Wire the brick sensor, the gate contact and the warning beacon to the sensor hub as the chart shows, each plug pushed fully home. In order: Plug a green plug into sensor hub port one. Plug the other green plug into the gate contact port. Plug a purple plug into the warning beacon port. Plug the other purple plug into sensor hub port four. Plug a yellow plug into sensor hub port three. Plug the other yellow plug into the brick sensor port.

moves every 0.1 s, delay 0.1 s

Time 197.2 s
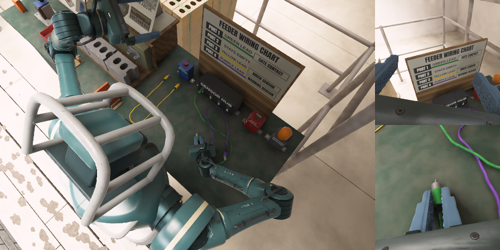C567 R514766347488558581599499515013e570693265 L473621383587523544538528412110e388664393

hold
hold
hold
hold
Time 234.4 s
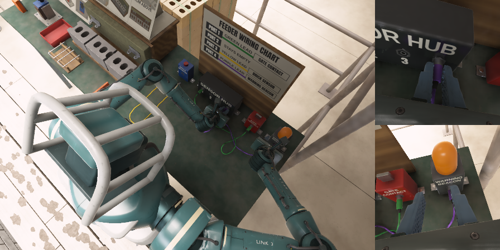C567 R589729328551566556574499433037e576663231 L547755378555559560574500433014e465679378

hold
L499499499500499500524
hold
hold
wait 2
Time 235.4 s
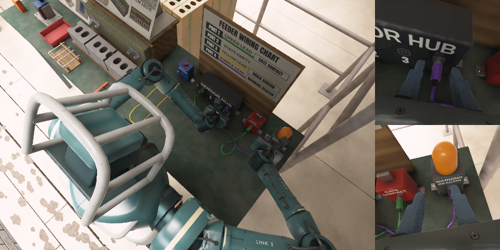C567 R589729328551566556574499433037e576663231 L546753377554559560574500433038e464678378

L477473497
L467475506
L461487519501499499500
L459498529501499499505
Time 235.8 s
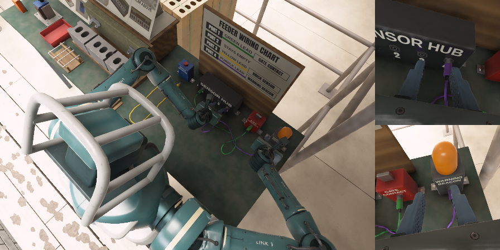C567 R589729328551565556574499433037e576663231 L533744379554558561575500433038e455671386

L459502533501499500500
L459502533501499500510e451505521
L458503533501498500500e444514519
L459503533501498499503e445511514
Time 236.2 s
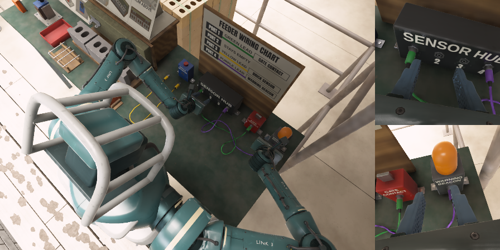C567 R589729328551565556574499433037e576663231 L516745393553557562576500435049e434672395

L459504533e442509510
L459505531e446505505
L459507530500499500500e447505501
L460508529501498500500e450508497
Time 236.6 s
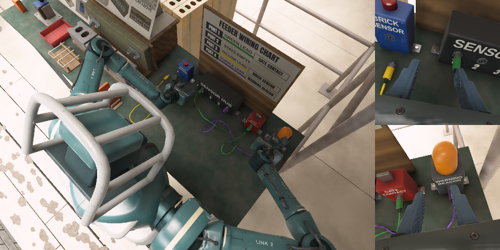C567 R589729328551565556574499433037e576663231 L498747407553556563577500436052e410675397

L463510525e457506495
L470509519e470501495
L481507512
L490504506
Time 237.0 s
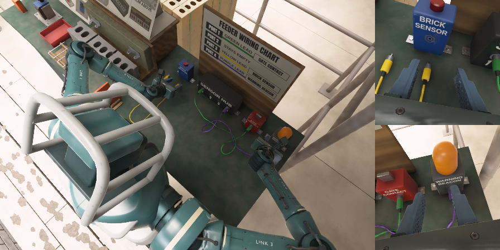C567 R589729328551565556574499433037e576663231 L485750415553556564577500436052e397676395

hold
hold
L500500500
hold
L501503501500500499486
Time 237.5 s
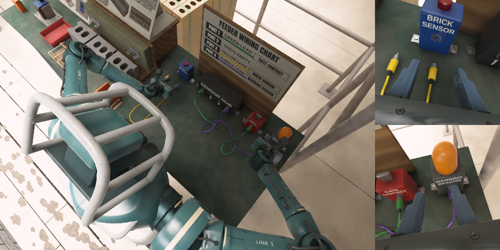C567 R589729328551566556574499433037e576663231 L484751416552556564577500437052e396676395

L503508504
L505515507
L506523509500501500500
L506525508
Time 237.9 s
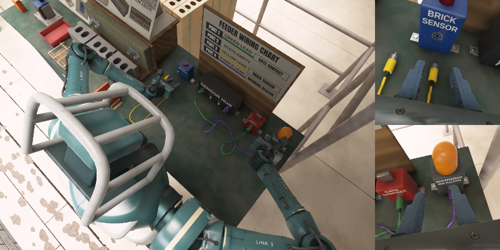C567 R589729328551566556574499433037e576663231 L486757418553555564577500436038e399680395

L505522506
L504516504
L502511503
L501506502
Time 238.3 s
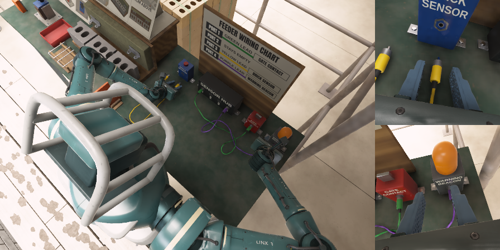C567 R589729328551566556574499433037e576663231 L488764421554555564577499436038e403684395

L500503501
hold
hold
L500500500500500500462
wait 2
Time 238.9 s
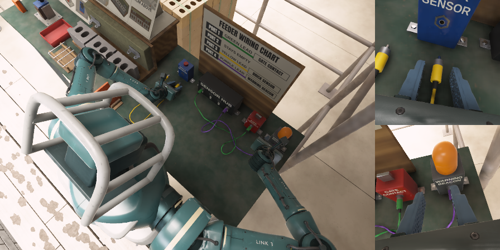C567 R589729328551565556574499433037e576663231 L488765421554555564577499436033e403684395

hold
hold
hold
hold
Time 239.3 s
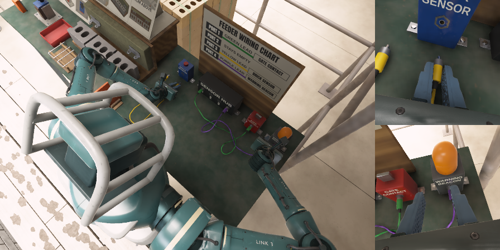C567 R589729328551565556574499433037e576663231 L488765421554555564577499436013e403684395

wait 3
L501493497
L502484492
L505473486e497484503
L510464480500501500500
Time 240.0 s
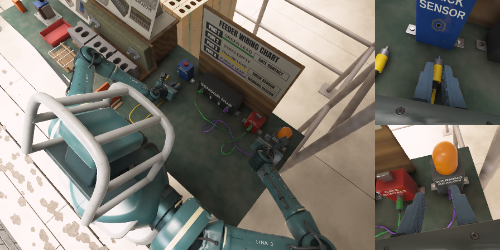C567 R589729328551565556574499433037e576663231 L488761418554555564577499436013e402681395

L516464474500501500500
L522469469
L530479466500501500500
L535489465
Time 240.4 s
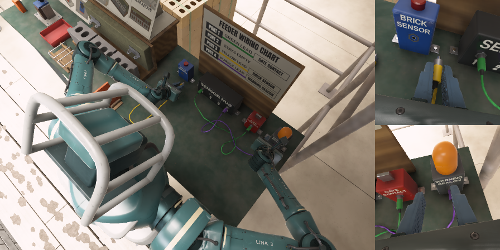C567 R589729328551565556574499433037e576663231 L496747407554555563576499435013e409677396

L536496464500501500500e545506499
L537499464e547507496
L537501465500501499500e547509492
L537504465500502500500
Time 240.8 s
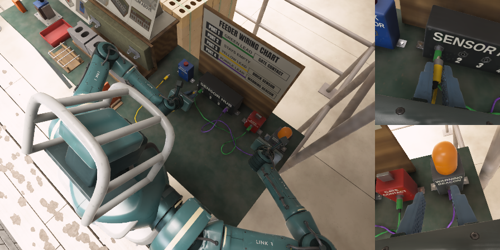C567 R589729328551566556574499433037e576663231 L512745391555555562575499434013e429680395

L536513470
L534521476
L529523489
L524517502
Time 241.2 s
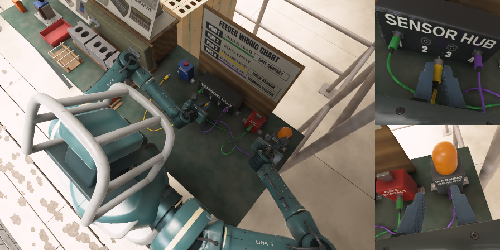C567 R589729328551566556574499433037e576663231 L527751380556555562574500433013e445688388

L517510509
L510503509
L505500506
hold
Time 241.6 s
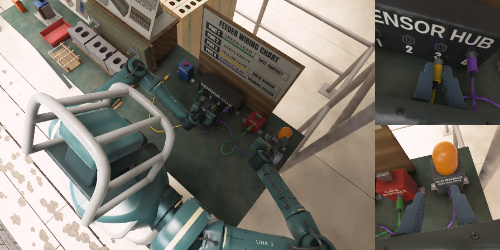C567 R589729328551565556574499433037e576663231 L533755383556555562574500433013e447689387

hold
hold
hold
hold
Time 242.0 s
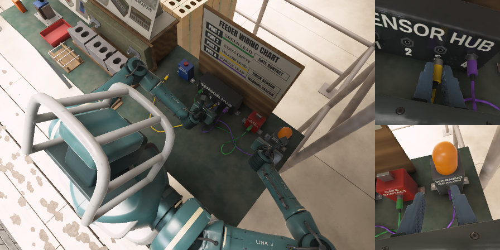C567 R589729328551565556574499433037e576663231 L534755383556555561574499433013e447689387

L501500501
L502500502
L503500502
L503500502
L503500503
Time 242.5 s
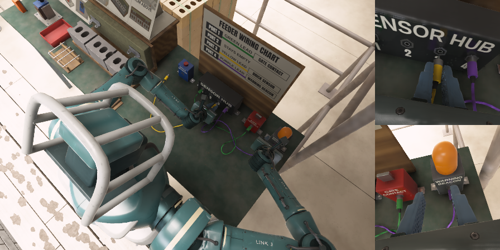C567 R589729328551566556574499433037e576663231 L534755384556555561574499433013e447689386

L502500503
L503499503
L503499504
L503500504
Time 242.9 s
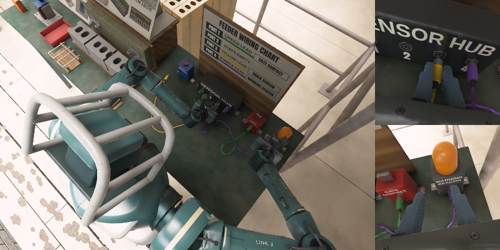C567 R589729328551565556574499433037e576663231 L536755385556555561574499433013e448689386

L504500504
L504500505
L505500506
L506500507
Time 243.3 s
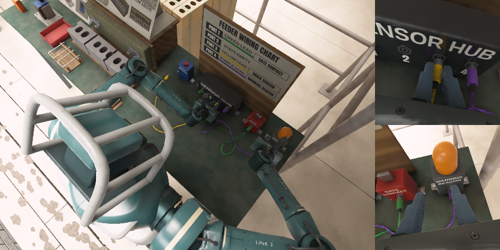C567 R589729328551565556574499433037e576663231 L536755386556556561574500433013e448689386

L507500507
L508501508
L508500509
L506500507
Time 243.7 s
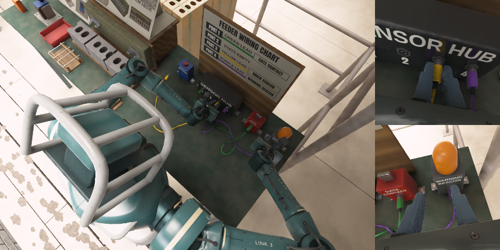C567 R589729328551565556574499433037e576663231 L537755387556556561574500433013e449689386

L506500507
hold
hold
L503500504
L501500501
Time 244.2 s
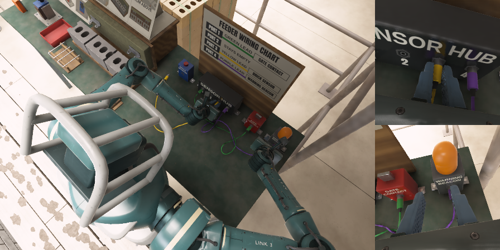C567 R589729328551565556574499433037e576663231 L537755387556556561574500433013e448689386

L500500500
L500500499
hold
hold
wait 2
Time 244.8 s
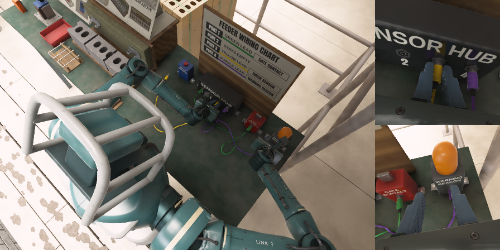C567 R589729328551565556574499433037e576663231 L537755387556555562574500433013e448689386

L499500499500500500525
hold
hold
L500500501
hold
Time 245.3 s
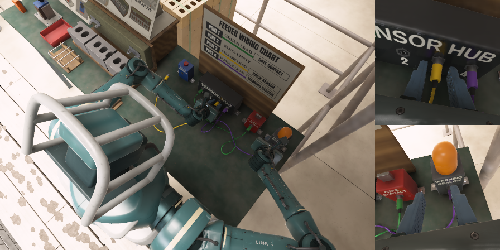C567 R589729328551565556574499433037e576663231 L537755387556555561574500433038e448689386

hold
L499499499
L497493497
L492485494
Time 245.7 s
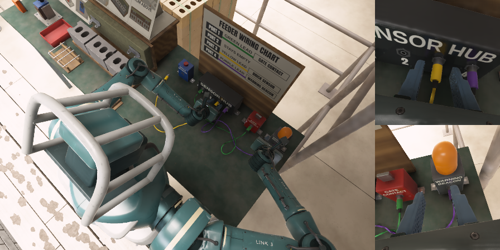C567 R589729328551566556574499433037e576663231 L537754387556555561574500433038e448688386

L481476496500499499500e486484511
L469473502500498500500e477480515
L461482515500496500500e468484516
L457494527500495500505
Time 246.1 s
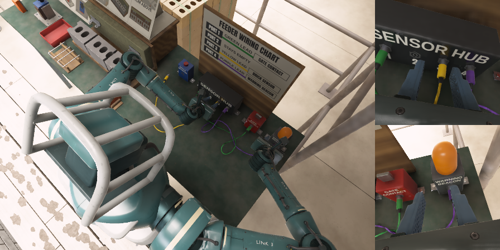C567 R589729328551565556574499433037e576663231 L527744386555555562575499434038e438681392

L457501534500495500500
L457502536500494500509
L457502535500493500500
L456503535500493501503
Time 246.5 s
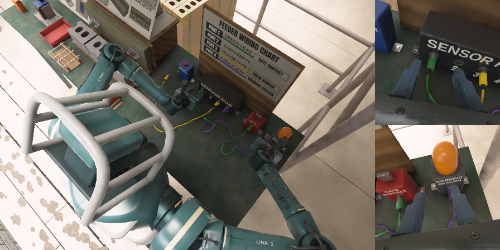C567 R589729328551565556574499433037e576663231 L508744401550555567581499441049e420679396

L456503535500493501500e460492502
L456503535500493500500e462490500
L457505533500494500500e462494497
L456507532500494500500
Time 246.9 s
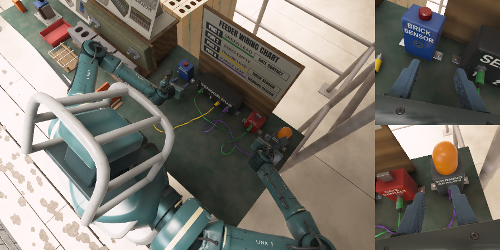C567 R589729328551565556574499433037e576663231 L490746415543555571586499449052e403676396

L458510529500495500500
L463510525500497500500
L474508517500498500500
L484506510
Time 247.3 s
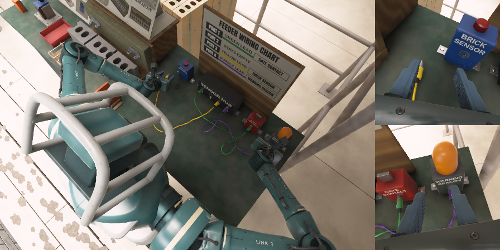C567 R589729328551565556574499433037e576663231 L473750427538556574589499454052e390676393

L493503504
hold
L500500500
hold
L501501500500500500486
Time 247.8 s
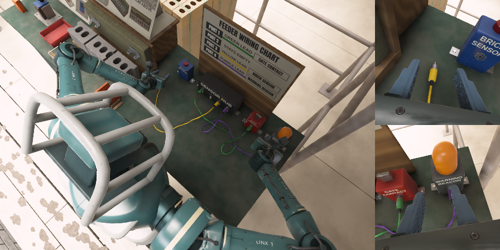C567 R589729328551565556574499433037e576663231 L470751429538556574589499455052e388676392

L502505502
L503511505
L504520508500501501500
L504526509
